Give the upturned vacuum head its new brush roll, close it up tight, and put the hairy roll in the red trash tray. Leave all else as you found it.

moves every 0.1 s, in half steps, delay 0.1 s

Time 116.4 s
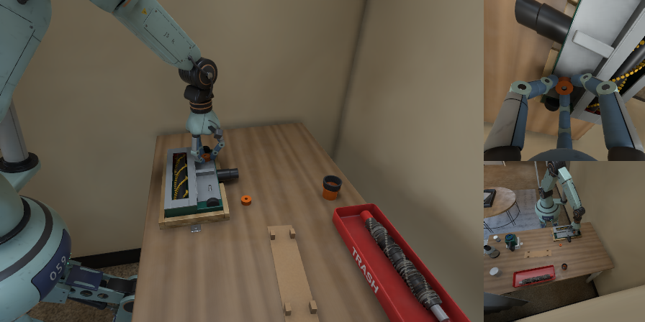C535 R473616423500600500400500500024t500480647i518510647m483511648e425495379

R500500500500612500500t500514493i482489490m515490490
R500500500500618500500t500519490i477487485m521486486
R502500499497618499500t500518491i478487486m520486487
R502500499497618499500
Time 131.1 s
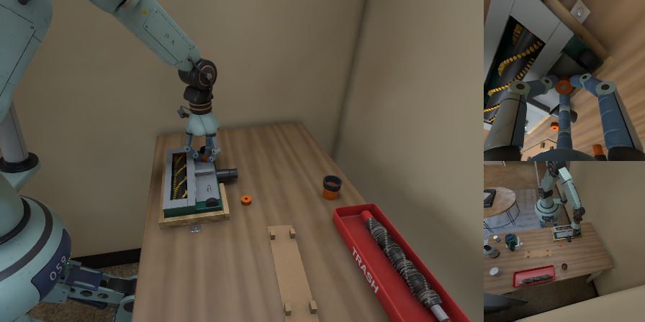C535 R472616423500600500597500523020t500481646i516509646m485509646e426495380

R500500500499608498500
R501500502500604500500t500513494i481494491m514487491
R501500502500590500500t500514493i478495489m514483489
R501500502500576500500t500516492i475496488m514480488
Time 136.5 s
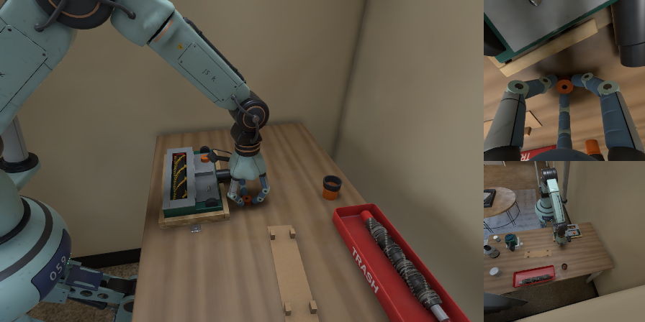C535 R503625387500600500570500571025t500479646i518510647m482511647e442505367

Rt500505497i492496496m507495496
Rt500512494i485491491m515491491
Rt500516492i480488488m520489488
R500498500i481489489
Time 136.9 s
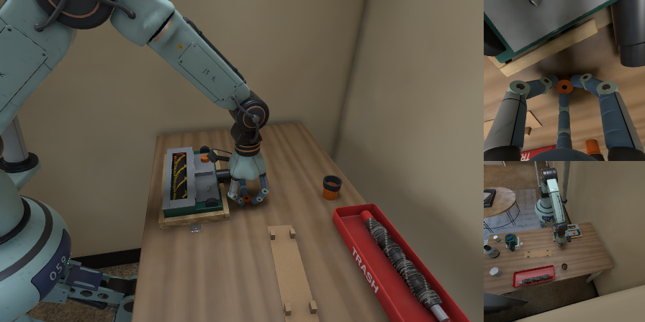C535 R503625387500600500570500571022t500481646i516509646m483509646e441505367

R500486500500492500500
R498470501500480500500m518491490
R494460501500448500500
R491454501500414500500
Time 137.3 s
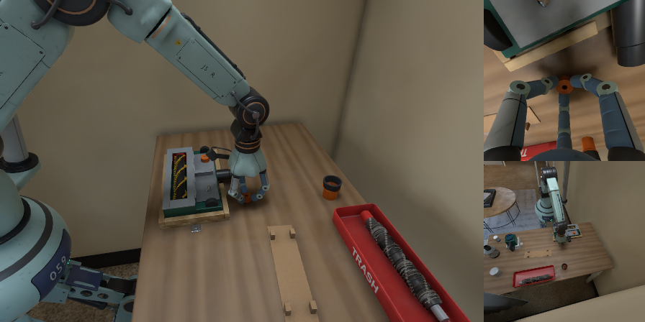C535 R503622387500600500565500576021t500482646i516509646m484509645e440503366

R482454501501394502500
R473458502501388502500
R466464501500386500500
R460468503500382500500
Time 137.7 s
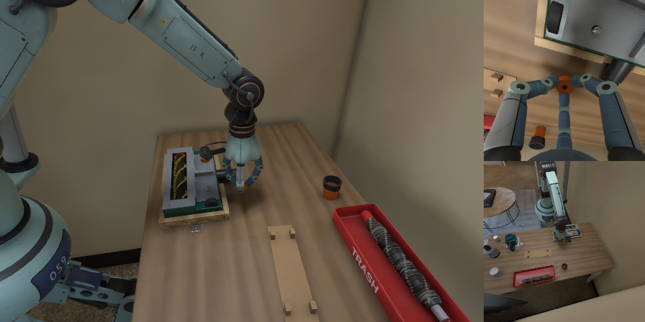C535 R499612388500600500497500600021t500482646i516509646m484509645e434497365

R455476503501384502500
R454482504501384502500
R452484505501384502500
R451488503500386500500
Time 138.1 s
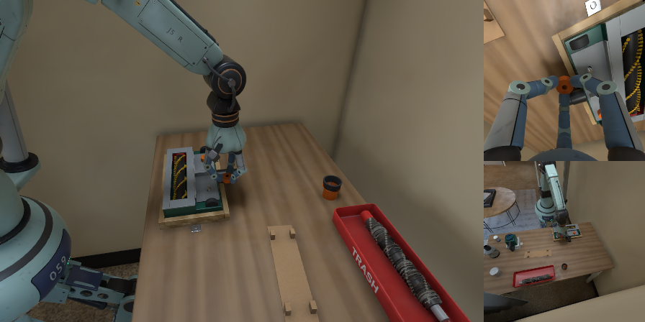C535 R490607388500600500420500560021t500482646i516509646m484509645e426490364

R455492503500396500500
R462496502501412502500
R479498501501450502500i481488489m519492490
R494500501
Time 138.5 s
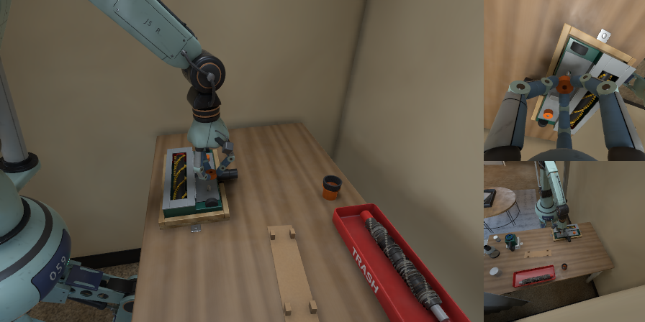C535 R480605389500600500401500487021t500482646i516509646m484509645e419486362

hold
R500500500500500500500
hold
R500502500
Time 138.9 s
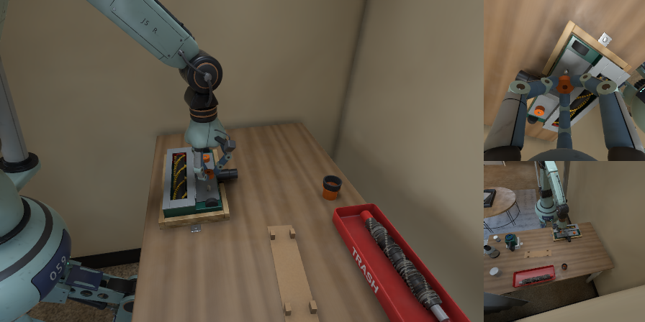C535 R479605389500600500402500480021t500482646i517509646m485509645e419486362

R499516498
R498528497
R498532497
R498530497
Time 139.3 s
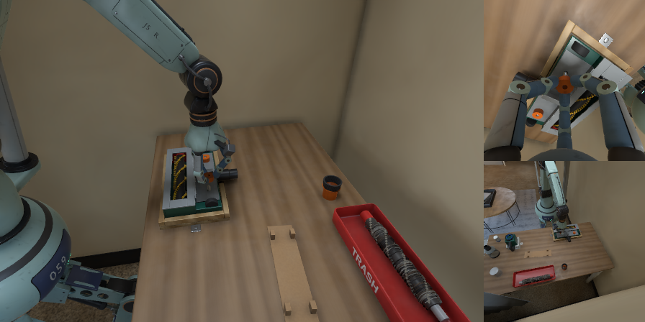C535 R479608389500600500402500480021t500482646i517509646m485509645e420487363

R498524497
R499516498
R500508500i480489489m517491491
hold
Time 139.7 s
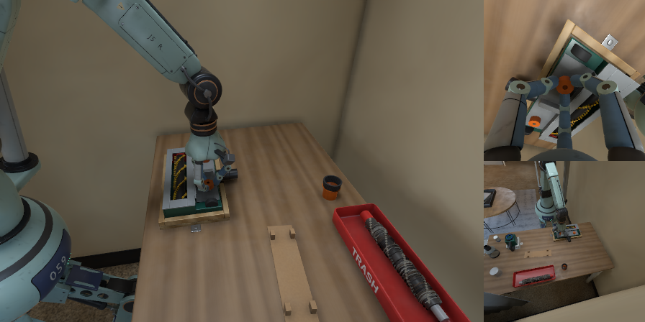C535 R478613388500600500402500480020t500482645i517509646m485510645e423488363

hold
R503504501
hold
R504504502
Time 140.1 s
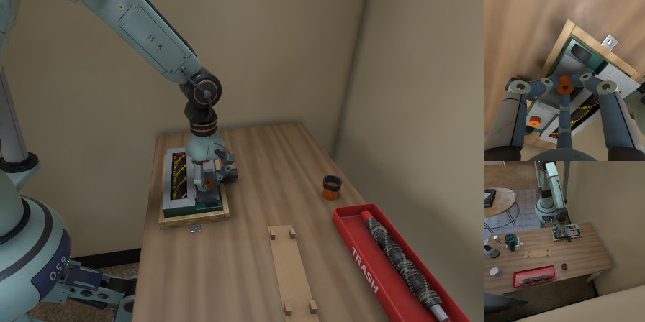C535 R479613388500600500402500480020t500482645i517509646m485510645e423488363

R502504503
R498504504
Ri479489488
R497500499
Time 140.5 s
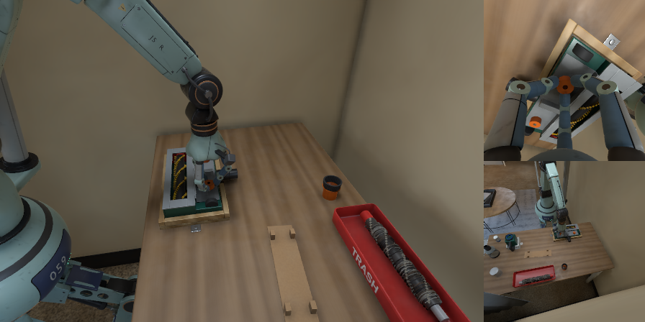C535 R479613389500600500402500480021t500482645i517509646m485510645e423489364

R496500498
hold
R497500495
R499500494
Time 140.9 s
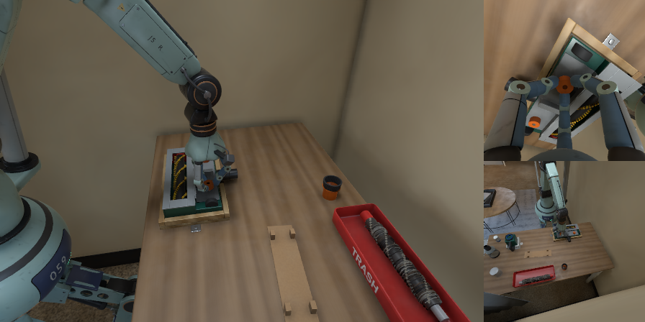C535 R478613389500600500402500480020t500482646i517509646m485509645e423488364

R501500495
R502500496
R502500499
R503500501
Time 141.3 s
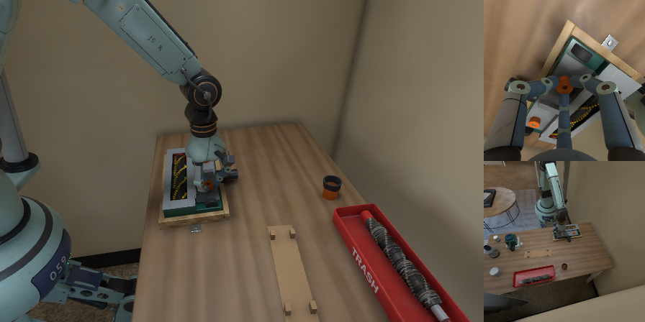C535 R479613388500600500402500480020t500482646i516509646m484509646e423489363

R502500503
hold
R498500501
hold
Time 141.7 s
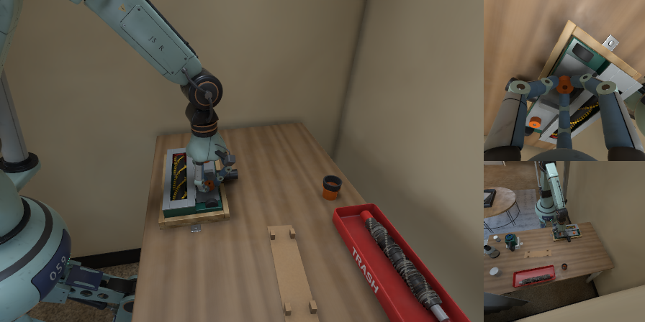C535 R479613388500600500402500480020t500482646i516509646m484509646e423489364

R498502501
hold
Ri481488488m519493490
hold
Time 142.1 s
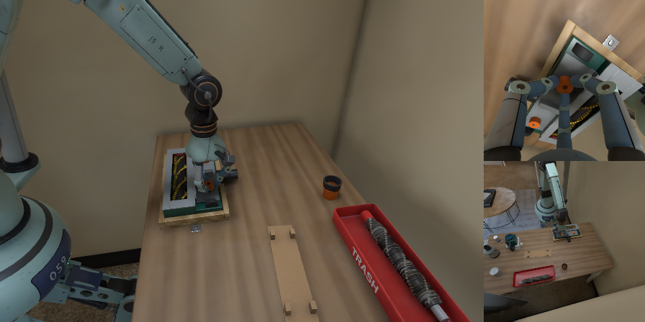C535 R479614388500600500402500480020t500482646i516509646m484509646e423489364

hold
hold
R500506500500502500500i478489487m518491490
R500512500500514500500
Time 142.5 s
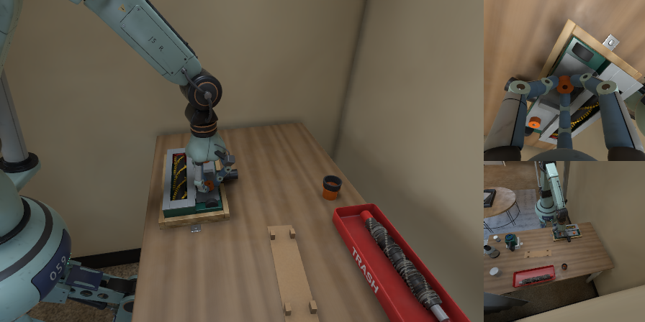C535 R479614389500600500402500480021t500482646i517509646m485510646e423489364

R500510500500554500500
R500504500500594500500
R498502501500612500500
R498502501498616501500
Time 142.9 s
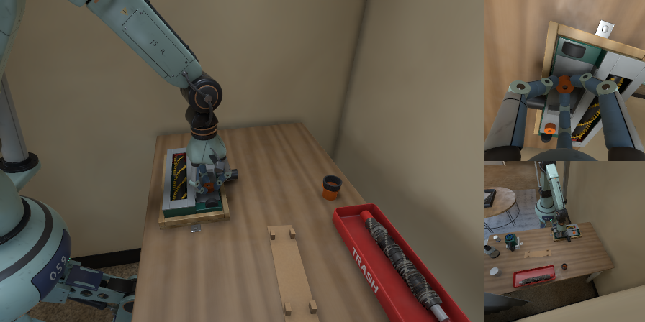C535 R479615388500600500402500519020t500482646i517509646m485510646e424489364

R498502501498620501500t501515492
R498502501500618500500
R498502501500618500500
R498502501500620500500
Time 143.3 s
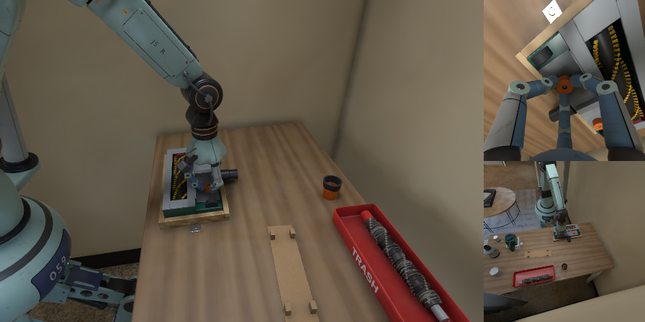C535 R479615388500600500452500588020t500482646i517509646m485509646e424489364

R497502502498620501500
R497502502498618501500
R498502501500618500500
R498502501500620500500
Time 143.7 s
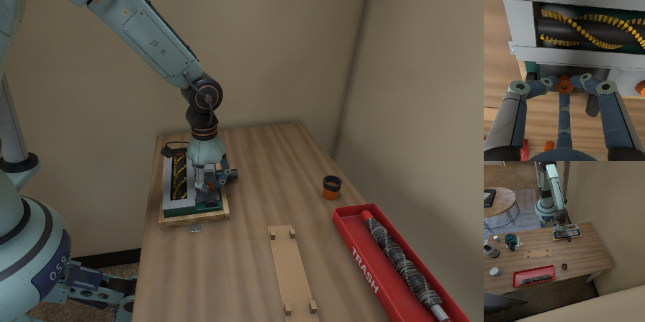C535 R479615388500600500538500593020t500482645i516509646m485509646e424489364

R499502503500620500500
R499502503498618501500
R499502503498616501500
R499502503499620498500
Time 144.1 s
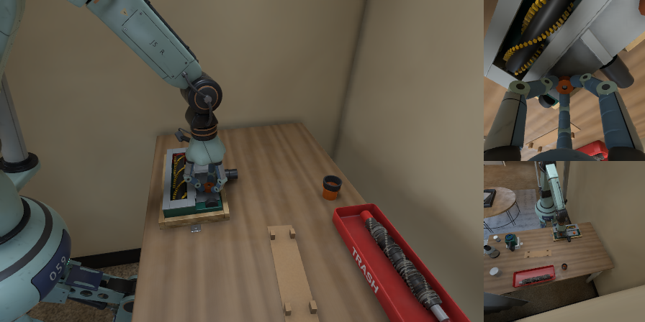C535 R479615388500600500596500528020t500482645i516509646m485509646e424489364

R499502503499620498500
R501502502500618500500
R501502502500618500500
R501502502500620500500
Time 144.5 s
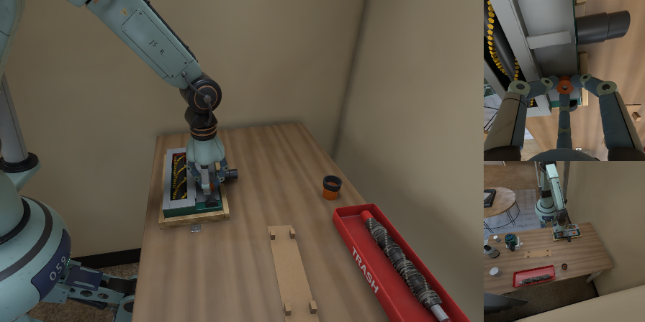C535 R478615388500600500582500443020t500482645i516509646m484509646e424489364

R501502502498618501500
R501502502498618501500
R500502500499618498500
R500502500499618498500
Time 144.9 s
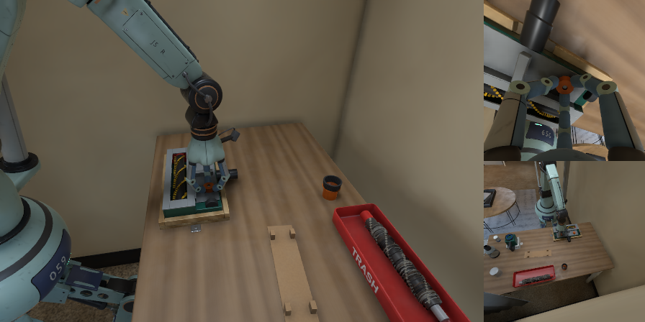C535 R478615389500600500506500400020t500482645i516509646m485509646e424490364

R500502500500618500500
R502502499500612500500
R500502500500568500500
R500502500500524500500
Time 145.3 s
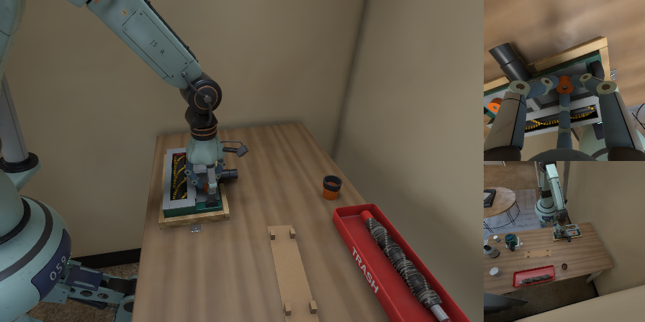C535 R478615389500600500428500431020t500482645i516509646m485509646e424489364

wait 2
R500500500t500507497i488494494m510495495
Rt500499500i499500500m501500500
R500498500t500498500i502501500m498501500
R500498500500492500500t500496500i503502500m497502500
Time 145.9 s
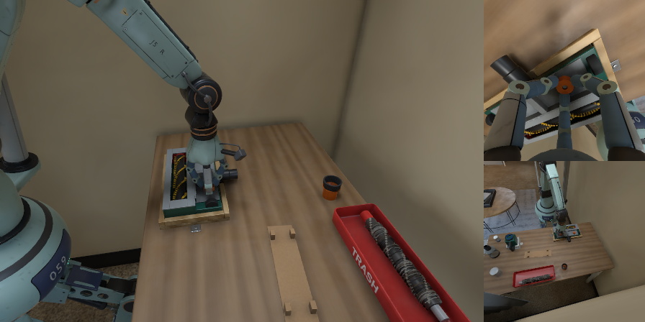C535 R478615389500600500421500438023t500481645i518510646m484510646e424489364

R500494500500450500500m497502500
R502490499500406500500i502501500
R502492499500386500500i502501500m498501500
R500496500501382502500t500498500i502501500m498501500
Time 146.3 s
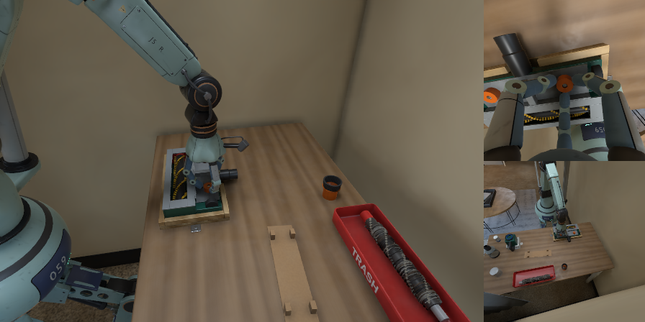C535 R479614388500600500459500409029t500477645i520511646m481512646e423489364

R500498500501384502500t500498501m498501500
R500500500500380500500t500497501m498501500
R500500500502380499500i501501501
R500500500503382501500
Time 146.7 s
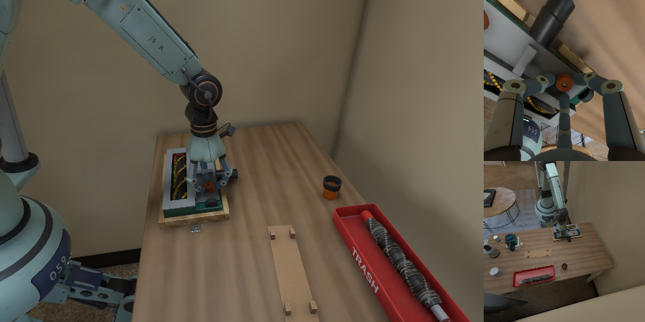C535 R479613389500600500546500411034t500475646i522512646m479513646e423489364

R500500500501384502500
R500500500500382500500
R500500500500384500500
R500500500500382500500
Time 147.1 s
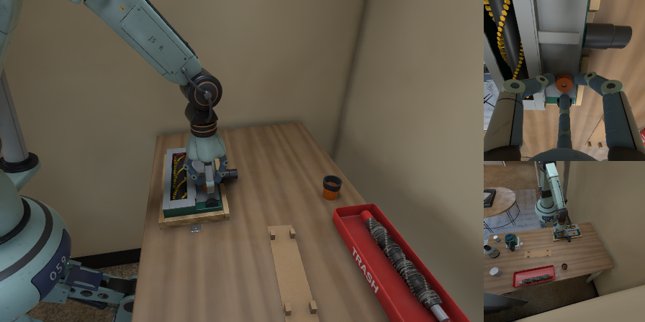C535 R479613389500600500598500481035t500474646i523513647m478513646e423489364

R500500500501384502500
R500500500501382502500
R500500500503380501500
R500500500502382499500
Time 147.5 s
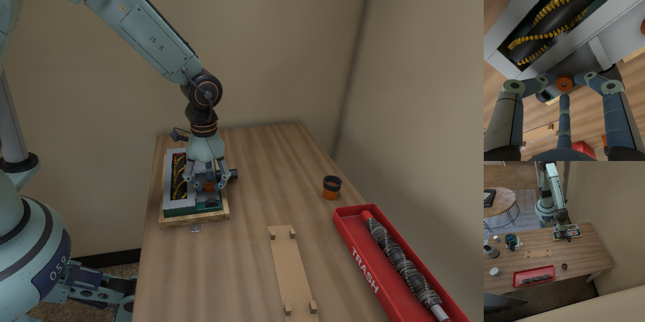C535 R479613389500600500577500564035t500474646i523513647m478513646e423489364

R500500500500382500500
R500502500500382500500
R500504500500382500500
R500506500500382500500
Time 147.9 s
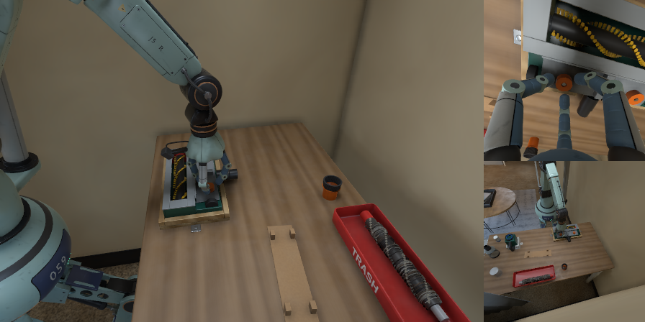C535 R479614388500600500498500600035t500474646i523513647m478513646e423489364

R500508500501380502500
R500510500501382502500
R500508500502382499500i501500500
R500504500502390499500
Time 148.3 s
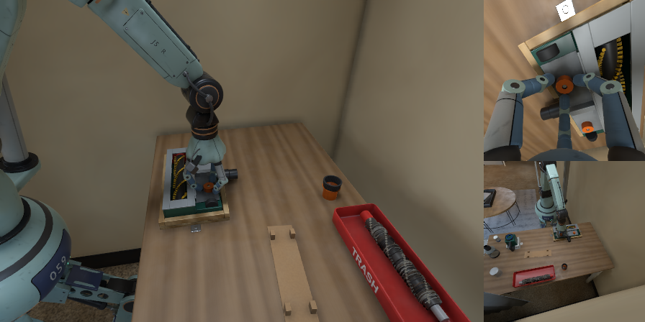C535 R479615389500600500420500561034t500474646i520512646m478513646e424490364

R499502498500430500500i503501500
R500500500500476500500
hold
hold
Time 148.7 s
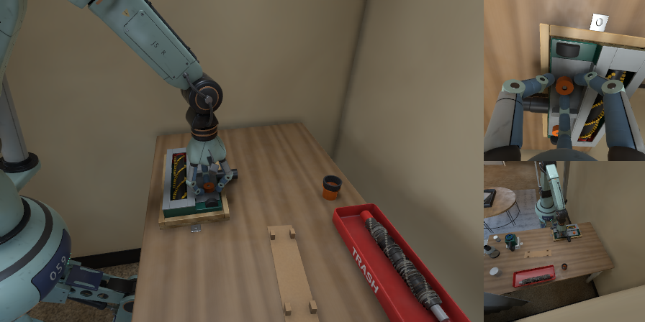C535 R479616389500600500402500522036t500474646i523513646m478513646e425490364

R500500500500504500500t500504500i496498500m503498500
R499500498500506500500
Rt500504500
Rt500504500i496498500m503498500
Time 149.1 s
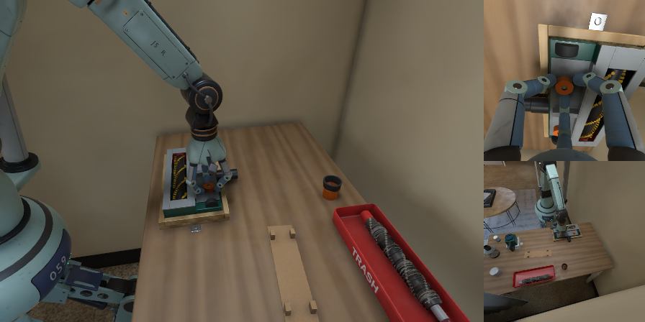C535 R478616388500600500403500524030t500478646i520512646m480512646e425490364

Rt500504500i496498500m503498500
R501500502500510500500t500499500i496498500
R500500500500550500500t500499500i496497500m503498500
R500500500500594500500i501500500m504498500
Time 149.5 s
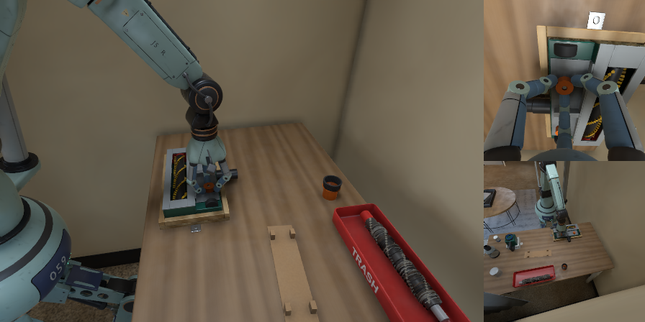C535 R479616388500600500406500533025t500479647i518510647m483510646e425490364

R501500502499612498500t500504499i495498498m503498499
R501500502497616499500t500510496i487494493m511493494
R500502500498620501500t500516493i479490489m518488489
R502502499500620500500t500517492i477490487m520487487
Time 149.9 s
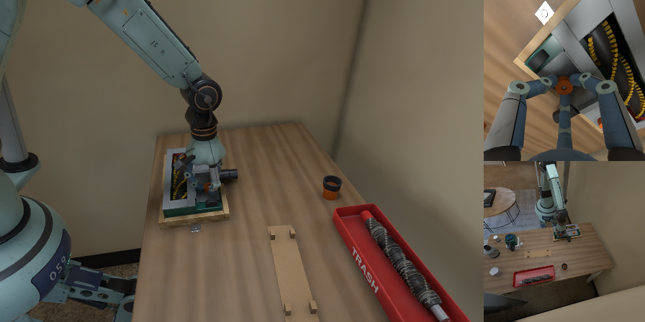C535 R478616388500600500462500592022t500481646i517507646m485510646e424490364

R502500499500618500500
R500500500500618500500t500515493
R500500500499618498500
R500500500497616499500
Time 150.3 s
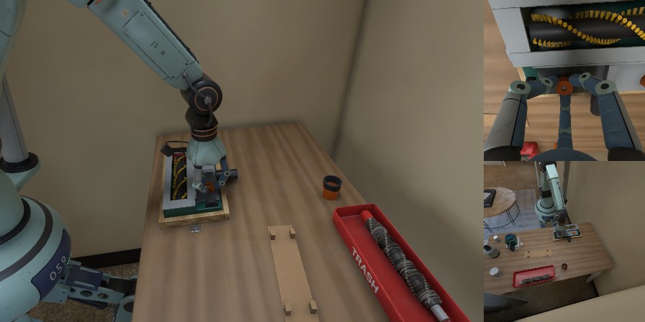C535 R478616388500600500548500588020t500482646i517507646m485511646e425490364

R500500500498618501500
R502500499500618500500
R502500499500620500500
R500500500500616500500
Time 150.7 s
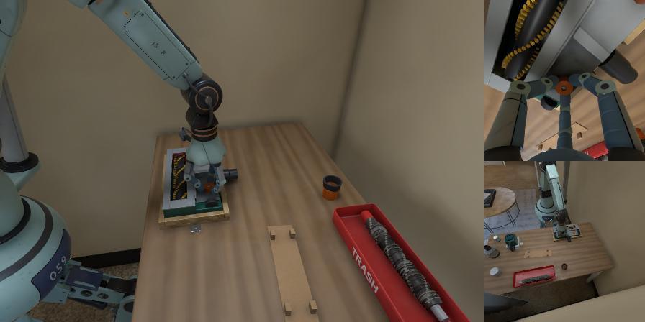C535 R479616388500600500599500517020t500482646i517507646m485510646e425490364

R500500500499616498500
R500500500499616498500i477492488m519487488
R500500500500618500500
R500500500500618500500
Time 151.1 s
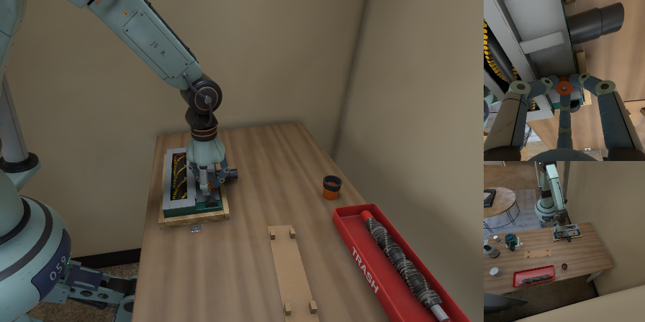C535 R479616388500600500576500435020t500482646i517507646m485510646e425490364

R500500500498620501500
R500500500498618501500
R500500500500618500500
R500500500499618498500
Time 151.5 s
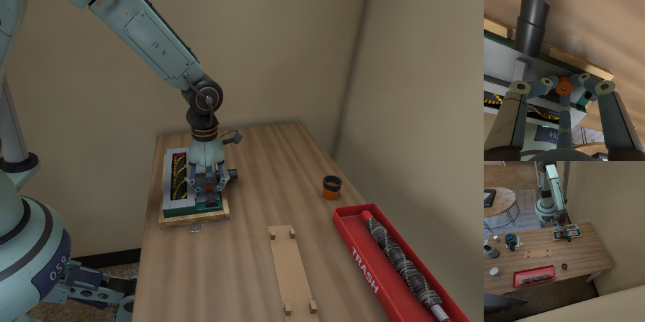C535 R479616388500600500496500400020t500482646i516507646m485510646e425490364

R500500500497618499500
R498500501498608501500
R500500500500568500500
R500500500500524500500
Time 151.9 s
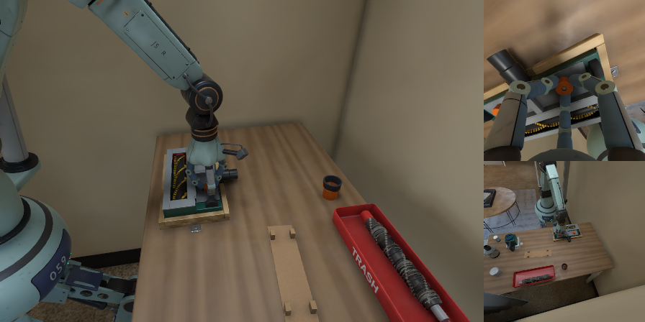C535 R479616388500600500424500435020t500482646i516507646m485510646e425490364

Rt500512494i480494490m516489490
Rt500510495i483496492m513491492
R500500500500500500500t500507497i487496495m510493495
R498498501t500502499i496498498m504497498
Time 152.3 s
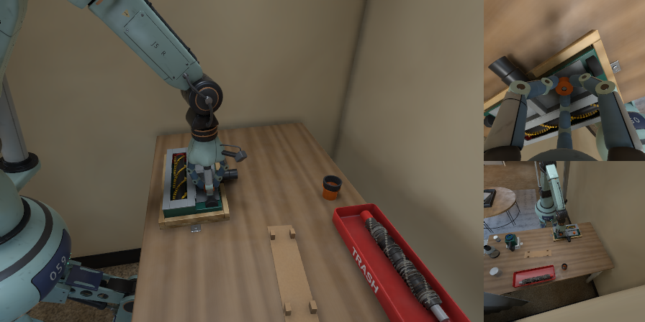C535 R479616388500600500421500438021t500482646i516508646m484510646e425490364

Rt500499500i501500500m500501500
R500498500t500497500i503501500m498502500
R500496500500492500500t500496500i504502500m496502500
R500492500500450500500t500494500i505504500m495502500
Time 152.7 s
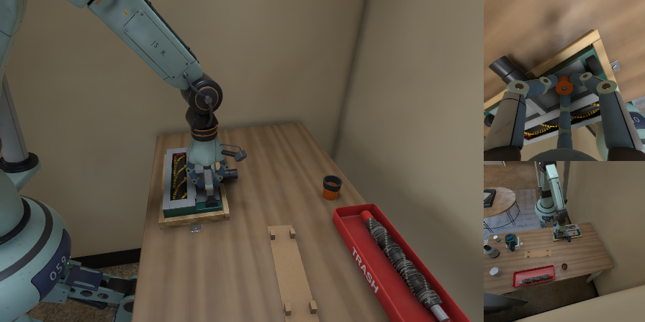C535 R479616388500600500422500438026t500479646i519509647m482512646e425490364

R500488500500406500500t500496500i504504500
R500492500500388500500i502503500
R500496500501380502500
R500500500501382502500
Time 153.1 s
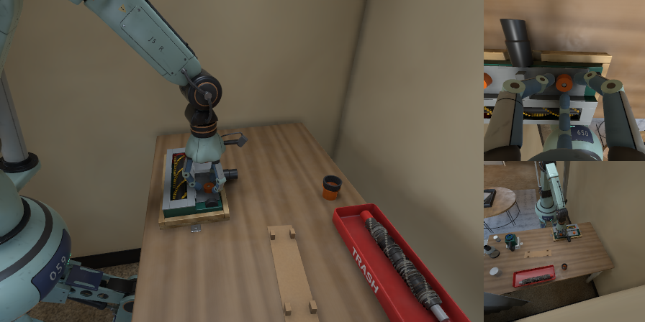C535 R479614388500600500480500402035t500475646i523512647m478513647e423489364

R500500500503382501500
R500500500503382501500
R500500500502384499500
R500500500500384500500
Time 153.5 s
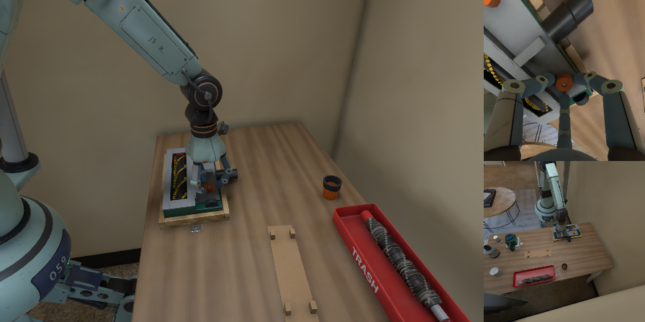C535 R479614388500600500556500417035t500475646i523513647m478514647e423489364

R500500500500382500500
R500500500501380502500
R500500500501382502500
R500500500500380500500
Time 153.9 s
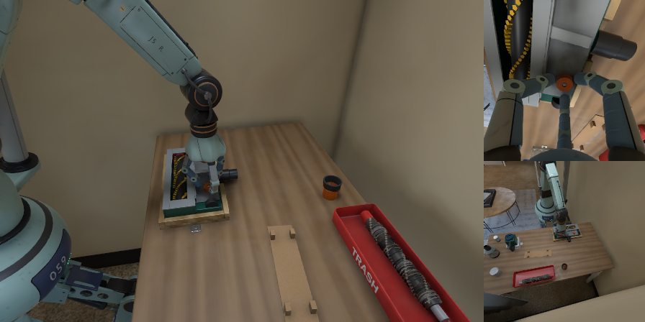C535 R478614388500600500600500503035t500475646i523513647m478514647e423489364

R500500500502382499500
R500500500503380501500
R500500500500382500500
R500500500500382500500
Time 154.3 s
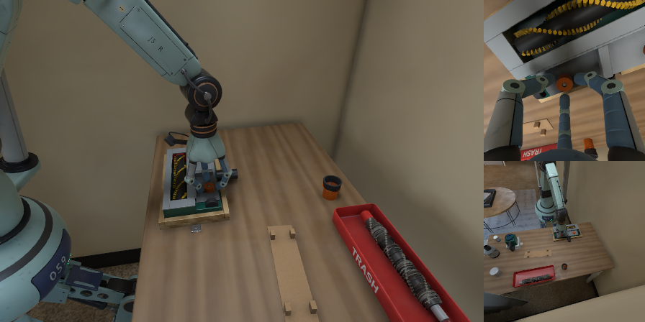C535 R479614388500600500560500580035t500475646i523513647m478514647e423489364

R500502500500384500500
R500504500500382500500
R500506500501382502500
R500508500501382502500
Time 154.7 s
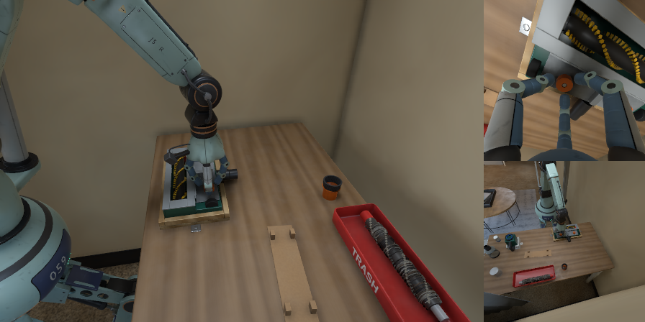C535 R478614388500600500475500597035t500475646i523513647m478514647e423489364

R500510500502382499500
R499508498502380499500
R499504498500390500500i503501501
R500502500500434500500i504502501
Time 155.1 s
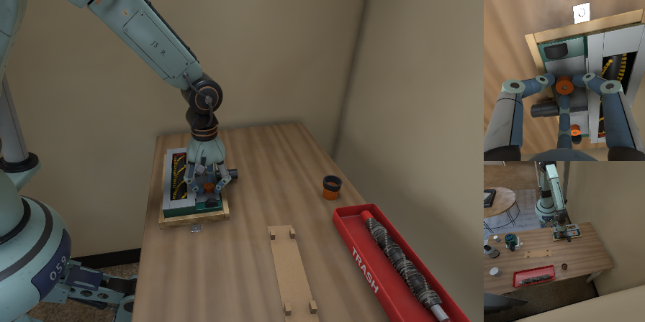C535 R479616388500600500409500542034t500475646i520512646m478514647e425490364

R498502501500476500500
R500500500i501500500
hold
Rt500504500i496498500m504497500
R500500500500502500500
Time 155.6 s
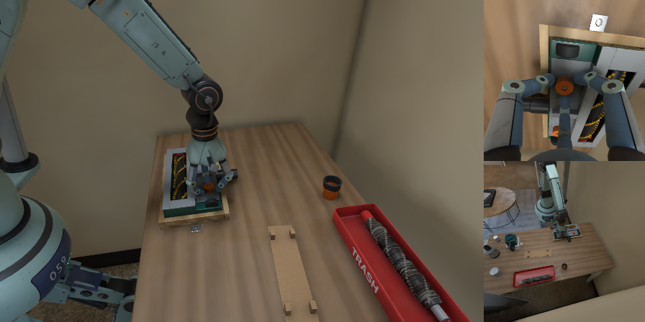C535 R479616388500600500403500523035t500475646i523513646m478513647e425490364

R500498500500504500500m504497500
R500498500500504500500t500504500i496498500m504497500
Ri496498500m504497500
Rt500504501i496498500m502499500
